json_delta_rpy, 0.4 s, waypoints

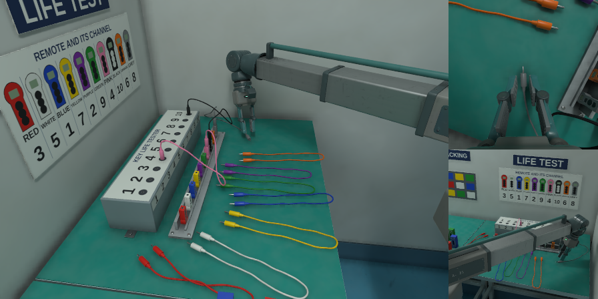R 538 652 42, -33 -16 -93, -42 91 0, 20. Base. Camera -385 571 538, 83 15 -53, 16 -99 -4

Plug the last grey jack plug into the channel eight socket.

{"arm": {"position": {"x": -0.6, "y": -0.3, "z": -20.6}, "rotation": {"roll": 0.1, "pitch": -0.1, "yaw": 0.0}}, "base": {"forward": -0.2, "left": 0.0, "turn_left": 0.0}}
